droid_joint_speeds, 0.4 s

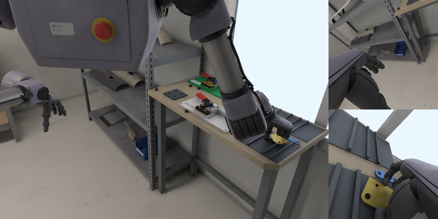R joints -7 26 76 -18 -65 82, 349 -582 -1, -9 -11 -99, 31 -95 8, 27, tips 15 17 108, 23 75 109, 5 44 63, -12 42 56, -28 40 51. L joints -59 14 139 -2 -44 16, 180 300 116, 0 0 -100, -100 0 0, 96, tips 15 12 123, 26 -105 124, 5 -106 125, -16 -106 122, -40 -102 103. Torso joints 629. Base. Camera -570 -249 628, 86 14 -49, 16 -99 0

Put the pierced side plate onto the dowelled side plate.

[-0.01, 0.01, 0.03, 0.01, -0.02, -0.01, 0.87, 0.000, -0.004, -0.001, 0.000, 0.004, 0.000, 0.000, 0.000, 0.005, 0.000, -0.002, 0.005, -0.001, 0.000, 0.003, 0.00, 0.00, 0.00, 0.00, 0.00, 0.00, 0.00, 0.000, 0.000, 0.000, 0.000, 0.000, 0.000, 0.000, 0.000, 0.000, 0.000, 0.000, 0.000, 0.000, 0.000, 0.000, 0.000, 0.000, 0.000, 0.000]
